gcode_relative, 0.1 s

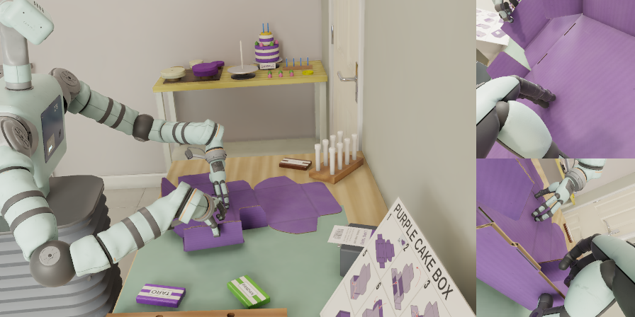R 527 -202 873, 38 16 -91, 20 95 25, 23, tips 16 17 88, 13 68 91, 5 37 62. L 521 60 812, 2 -4 -100, -20 98 -4, 81, tips 13 6 102, 18 -89 104, 3 -90 105. Base. Camera 552 -1316 1533, 2 92 -40, 100 -6 -8

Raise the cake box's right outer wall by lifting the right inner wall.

T1 G91 G1 X-0.9 Y5.2 Z-0.6 A2.7 B0.3 C0.3 S24.9
T1 M100 (thumb) -0.2 -1.0 0.3
T2 G91 G1 X0.0 Y0.0 Z0.0 A0.0 B0.0 C0.0 S80.3
